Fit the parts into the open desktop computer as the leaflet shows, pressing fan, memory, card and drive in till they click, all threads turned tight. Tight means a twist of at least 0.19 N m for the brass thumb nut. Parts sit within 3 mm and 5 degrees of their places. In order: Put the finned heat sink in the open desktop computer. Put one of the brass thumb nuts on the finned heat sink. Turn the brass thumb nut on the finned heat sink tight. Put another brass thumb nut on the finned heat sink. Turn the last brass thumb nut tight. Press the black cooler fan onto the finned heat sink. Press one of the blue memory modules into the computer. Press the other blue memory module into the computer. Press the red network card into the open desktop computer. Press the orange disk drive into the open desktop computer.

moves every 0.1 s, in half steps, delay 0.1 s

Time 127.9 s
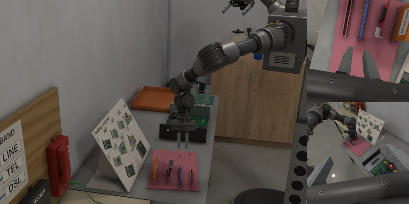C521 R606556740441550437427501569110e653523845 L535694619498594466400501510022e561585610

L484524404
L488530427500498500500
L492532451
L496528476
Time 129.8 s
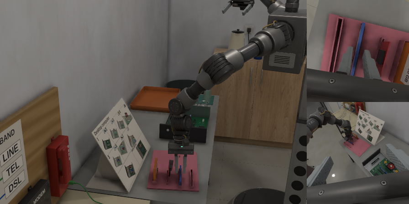C521 R606556740441550437427501569110e653523845 L531711596498594466400501509022e566596607

L501512494
hold
hold
hold
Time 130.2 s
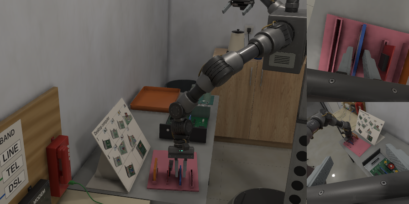C521 R606556740441550437427501569110e653523845 L532715595498594466400501509022e566598608

L500500500500500500478
hold
hold
hold
hold
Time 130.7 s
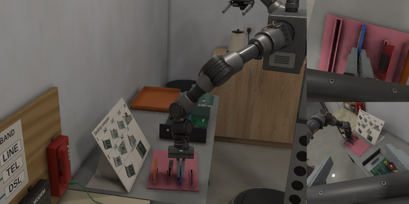C521 R606556740441550437427501569110e653523845 L532715595498594466400501509005e566598608

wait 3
L500484500
L500464502
L501440508
L504426520
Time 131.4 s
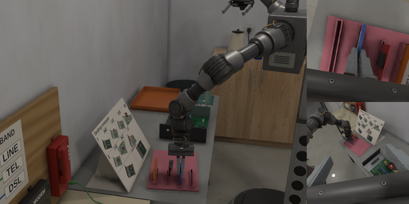C521 R605556740441550437427501569110e653523845 L532710595498594466400501509005e567596606

L510424547
L516432572500502500500
L518444594e485472513
L521458602500502500500e473484532
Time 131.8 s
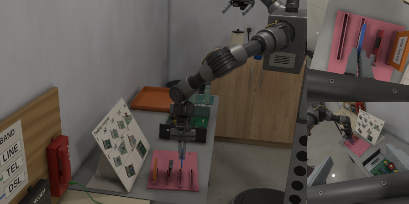C521 R606556740441550437427501569110e653523845 L534696605497594466400500510005e568587601

L524470613500504500500e466492545
L526478615500504502500
L526484615500504502500
L526488615
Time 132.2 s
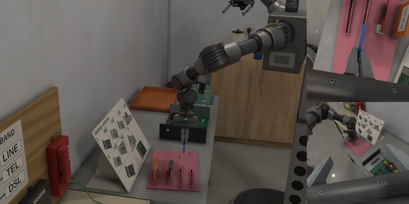C521 R606556740441550437427501569110e653523845 L538690627495594466401499512005e562585608

L526492617500504500500e454500588
L526494617500504502500e453492602
L526498617e454484614
L526498615500502500500e464494613
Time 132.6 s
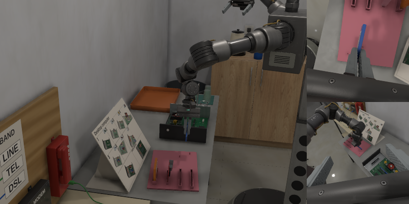C521 R606556740441550437427501569110e653523845 L543688650493594466401498515005e553585625

L526498615500502500500e472496618
L528500615500504500500e479496623
L526500615e488498621
L526500617e496496622
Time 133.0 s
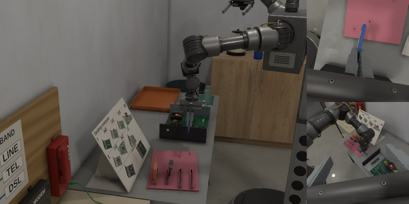C521 R606556740441550437427501569110e653523845 L548688673492594466401497517005e547584649

L528502617500502498500e504496623
L528504617500504498500e512502621
L526506615500504498500e519510610
L526508615e525516603
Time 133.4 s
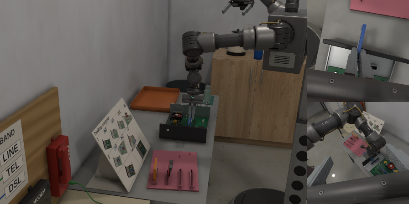C521 R606556740441550437427501569110e653523845 L553689697492594466402498518005e547584673

L526512613502502498500e531520601
L526518613500504498500e540522600
L526526613e549528605
L527534609500504500500
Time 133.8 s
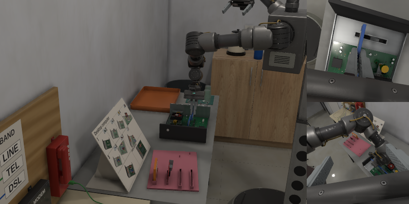C521 R606556740441550437427501569110e653523845 L558692719493594466402500520005e553588694

L524544596
L519554580502502500500
L512558551
L504554524
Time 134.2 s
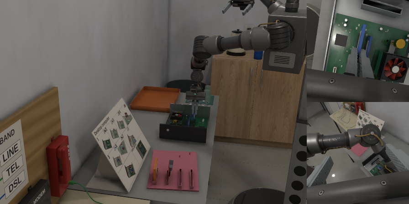C521 R606556740441550437427501569110e653523845 L562701738493594466402501521005e565596713

L499542506
L500528500
L500514498
L500508500
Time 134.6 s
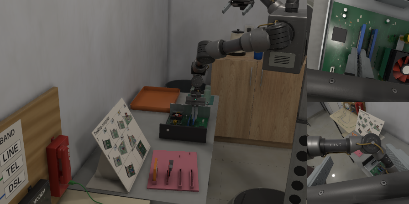C521 R606556740441550437427501569110e653523845 L563709739493594467402500521005e571604717

hold
hold
hold
L498502500
L498506500
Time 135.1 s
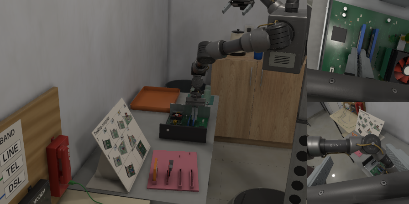C521 R606556740441550437427501569110e653523845 L562710739493594467402500521005e571604717

L500508500
L500508498
L500508498
L500508500
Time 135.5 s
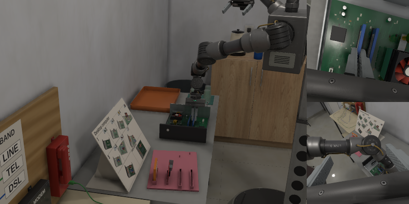C521 R606556740441550437427501569110e653523845 L562711739493594467402500522005e572605718

L500508500
L500508500
L500508500
hold
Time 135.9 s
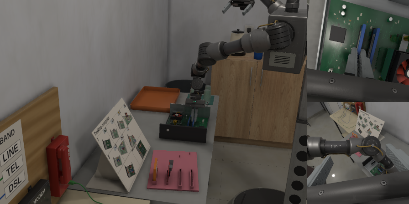C521 R606556740441550437427501569110e653523845 L562712739493594468402500522005e572606717

hold
hold
hold
L500506500
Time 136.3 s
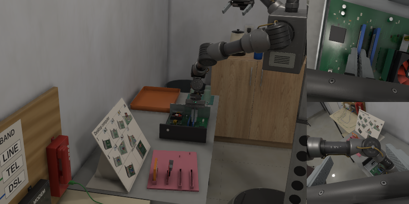C521 R606556740441550437427501569110e653523845 L562713739493594466402500521005e574607718

L500512500
L500516500
L500518500
L500518500
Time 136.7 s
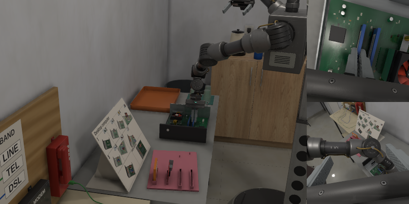C521 R606556740441550437427501569110e653523845 L562713739492594466402500522005e574608719

hold
hold
hold
hold
L500508500
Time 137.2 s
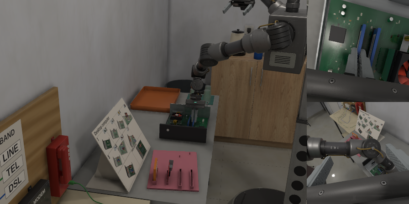C521 R606556740441550437427501569110e653523845 L562713739492594466402500521005e574608719

L500498500
L500496500
hold
L500496500502500500500
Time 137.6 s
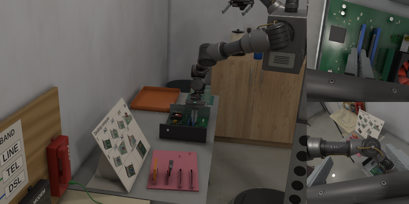C521 R605556740441550437427501569110e653523845 L562713739493594466402500522005e574607718

hold
hold
L500500500500500500500
hold
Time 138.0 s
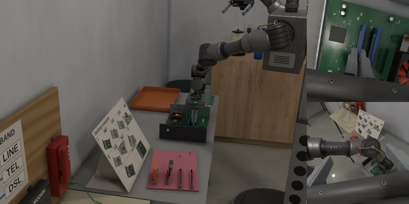C521 R606556740441550437427501569110e653523845 L562713739492594466402500522005e574607718

hold
hold
hold
hold
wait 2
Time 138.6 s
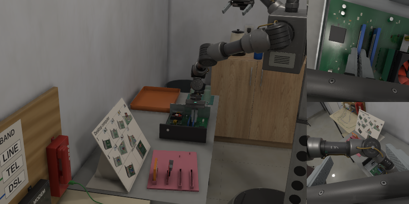C521 R606556740441550437427501569110e653523845 L562713739492594466402500522005e574608718

L500500500500500500510
hold
hold
hold
hold
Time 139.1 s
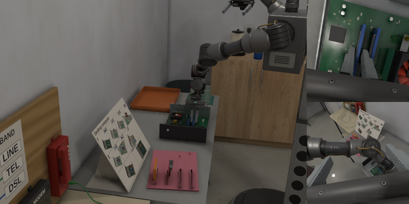C521 R606556740441550437427501569110e653523845 L562713739492594466402500522015e574608718

hold
L500482500
L500462498
L495442490502504498500
L492432473502508496500
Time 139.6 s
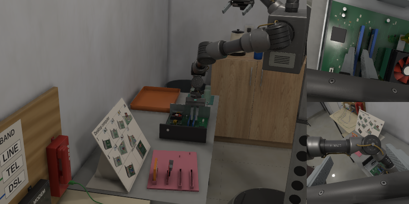C521 R606556740441550437427501569110e653523845 L562708739492594466402500522015e572605718

L483434444505522492500
L477446418505538488503
L469460397507554485500e425440387
L467472391510564483505e436444380
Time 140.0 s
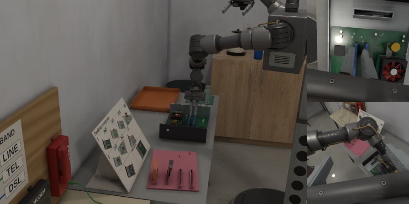C521 R606556740441550437427501569110e653523845 L559696727491595471408504540018e559593704

L469480389510568483500e446462361
L471486391509568485500e459478352
L469490391509568487500e471488343
L467492391509570489504e486492340
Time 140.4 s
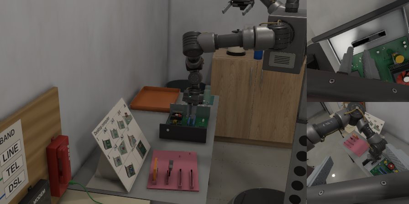C521 R606556740441550437427501569110e653523845 L553693705491598482437508577020e548585677

L467496389509572491500e500498333
L467498389508572495500e514498335
L467500389508572497500e526490340
L467500391508572497504e539492347
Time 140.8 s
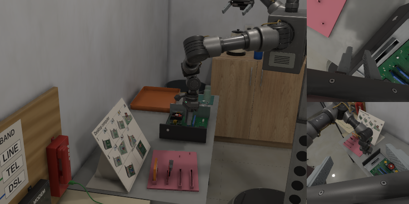C521 R606556740441550437427501569110e653523845 L546692683490599493482505598024e548584645

L469500391508572499500e551492354
L469500391510572501500e564502359
L467498389510572503500
L467498389510572503500
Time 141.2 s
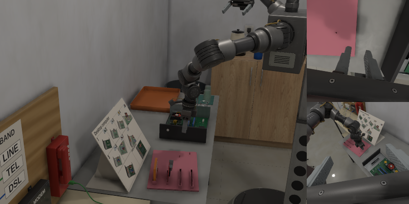C521 R606556740441550437427501569110e653523845 L540692661490599504531499595028e557583616

L469500391510572505500
L467500389509572507503e563496423
L467500391509572509500
L469500391511572511500
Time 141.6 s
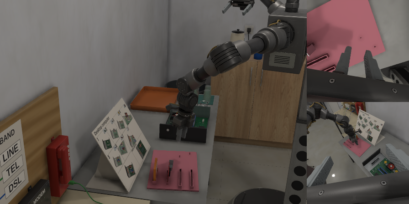C521 R606556740441550437427501569110e653523845 L534692639491598515572496569028e571581597

L469502393511570513500
L467504389511570515503
L467506389511570517503
L467508393510566519500
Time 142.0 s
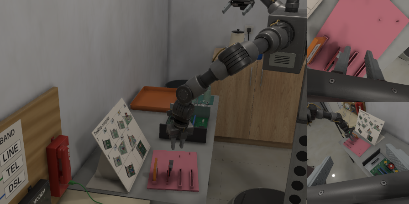C521 R606556740441550437427501569110e653523845 L528692617493596527596500527031e578581590

L469510399509552517500
L469514411505538512500
L478522434503522508500
L483528458502512504500
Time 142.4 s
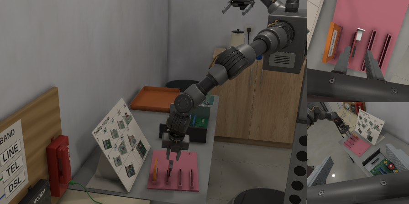C521 R606556740441550437427501569110e653523845 L522695597494594534599509494031e576586593

L491526483
L496520500
L499514506
L500510504
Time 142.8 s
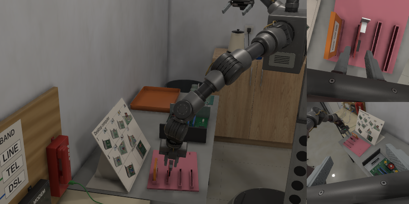C521 R606556740441550437427501569110e653523845 L520699594494593535599510491031e573593597

hold
hold
hold
L500508504
L499518508
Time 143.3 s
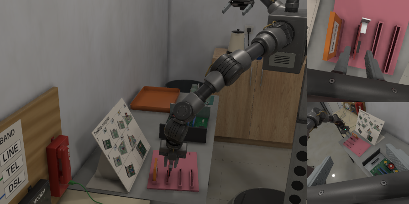C521 R606556740441550437427501569110e653523845 L520700594494594535599510491031e573594597

L499530514500500498500
L497536516
L497538514
L497534512
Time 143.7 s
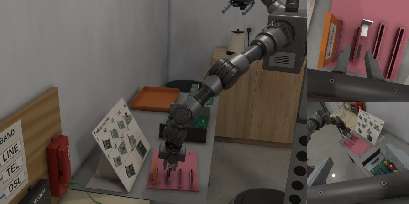C521 R606556740441550437427501569110e653523845 L520707597495594535599509491031e572599601

L499522510
L499512506
L500504502
hold
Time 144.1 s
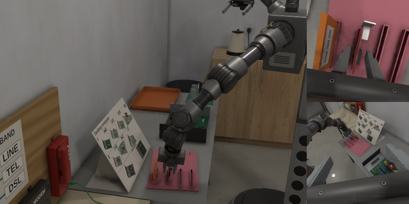C521 R606556740441550437427501569110e653523845 L519711599494594535599509491031e571604604

L500500500
L500500500500500500469
hold
hold
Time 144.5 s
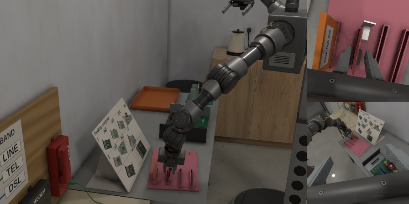C521 R606556740441550437427501569110e653523845 L519711599494594535599509491021e571605604

hold
hold
hold
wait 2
L500482500
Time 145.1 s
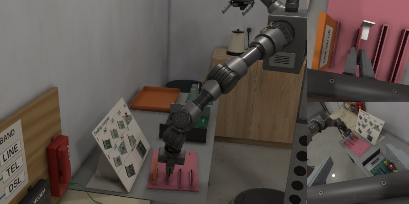C521 R606556740441550437427501569110e653523845 L520711599495594535599509491008e571605604

L502462502
L509436509
L516422521
L530420545
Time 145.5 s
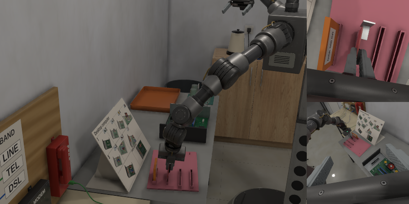C521 R605556740441550437427501569110e653523845 L520705599494594535599509492008e572596600

L538426572500502498500
L544442592
L545454604500504496500
L545468610
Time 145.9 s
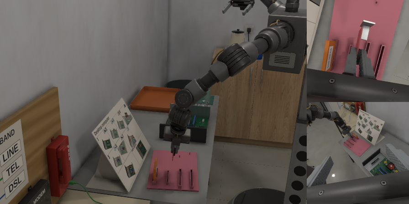C521 R606556740441550437427501569110e653523845 L526690612494594534599509491008e578581590

L543476612502504498500
L545484612
L545488612500504498500
L545492612
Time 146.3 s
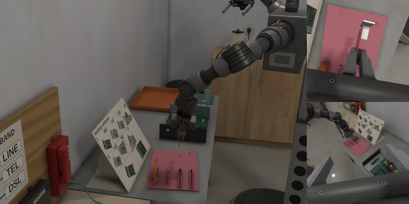C521 R606556740441550437427501569110e653523845 L535685634496594535599508489008e580579588

L542494614
L543496612500502500500
L542498614502504498500
L544498614502504498500e449508558
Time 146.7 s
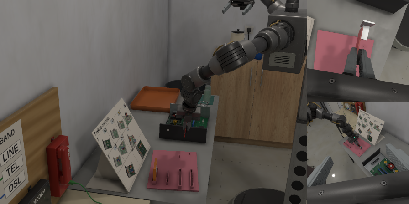C521 R606556740441550437427501569110e653523845 L543684656497594534599508488008e574580593

L545500612500504498500
L542498614
L544500614500504498500
L545500612500504496500
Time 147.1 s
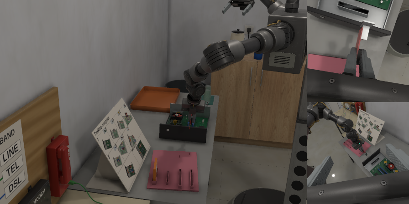C521 R606556740441550437427501569110e653523845 L552684679499594534599507485008e564582606

L544500614
L543500612498502496500e452512610
L543502612500504496500e460514615
L543504612500504496500e468516618
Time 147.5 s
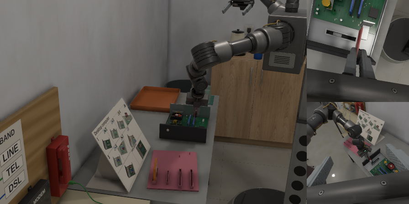C521 R606556740441550437427501569110e653523845 L560684702502594534598504483008e554586625

L545508612500504496500e476522616
L543510610e484520619
L543514612500502496500
L543522610500504496500
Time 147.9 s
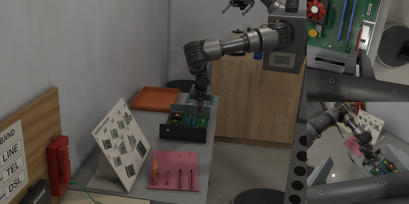C521 R606556740441550437428501569110e653523845 L568686724505594534598501481008e548590649

L543532606
L538544598500502498500
L531554583
L519558554
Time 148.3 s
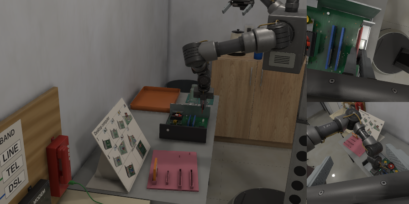C521 R606556740441550437427501569110e653523845 L576692746508594533598499479008e550597672

L512554527
L505542508
L500528500
L498516498
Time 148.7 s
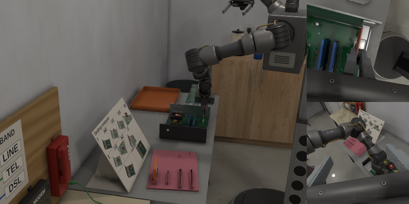C521 R606556740441550437427501569110e653523845 L579703754509594533598499479008e554605680

L500510500
hold
hold
hold
